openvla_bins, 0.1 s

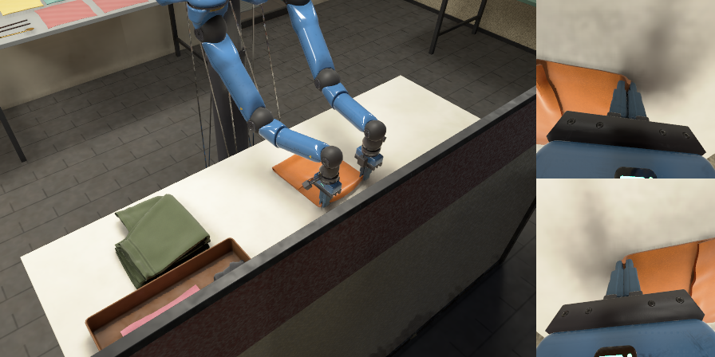R 206 87 1670, -2 71 71, -63 -56 54, 4. L 374 -13 1773, -2 70 71, 63 56 -54, 7. Base. Camera 1246, 0 -72 -69

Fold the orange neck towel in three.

126 122 125 125 129 127 3 126 122 125 125 129 127 21 128 128 128
